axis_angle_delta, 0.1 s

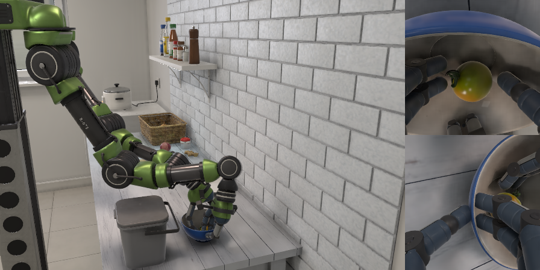R 495 -424 61, -25 40 -88, 12 92 38, 0, tips 0 -8 144, 12 9 147, -12 9 147. L 511 -354 37, 2 -38 -92, 98 -15 8, 49, tips 0 34 145, 12 -33 147, -12 -33 147. Camera 145 -1403 692, 31 91 -28, 95 -33 -1

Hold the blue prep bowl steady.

right position: 0.0 0.0 -0.1; rotation: 0.96 -0.09 -0.26 0.1; gripper: 0.0; thumb: 0.0 0.6 -0.2; index: 0.0 -0.6 -0.3; middle: 0.0 -0.7 -0.3
left position: 0.0 0.1 2.4; gripper: 5.0; thumb: 0.0 0.0 0.0; index: 0.0 0.1 0.0; middle: 0.0 -0.1 0.0
